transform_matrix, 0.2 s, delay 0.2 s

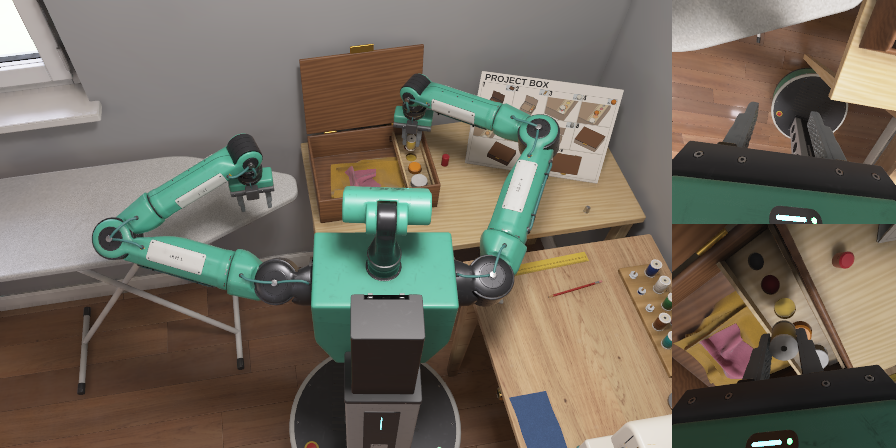R 645 -107 955, 0 -1 -100, -19 -98 1, 29. L 327 330 1055, 0 0 -100, 17 -98 1, 60. Base. Camera -711 64 2430, 58 3 -82, 2 -100 -3
right matrix: 0.982 -0.189 -0.004 0.645 -0.189 -0.982 -0.006 -0.107 -0.003 0.007 -1.000 0.955; gripper: 0.029
left matrix: 0.985 0.175 0.003 0.327 0.175 -0.985 -0.005 0.330 0.002 0.005 -1.000 1.055; gripper: 0.060
base: 0.000 0.000 0.000

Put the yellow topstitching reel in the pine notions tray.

right matrix: 0.982 -0.189 0.001 0.654 -0.189 -0.982 -0.008 -0.113 0.003 0.007 -1.000 0.922; gripper: 0.023
left matrix: 0.985 0.175 0.003 0.327 0.175 -0.985 -0.004 0.330 0.002 0.004 -1.000 1.055
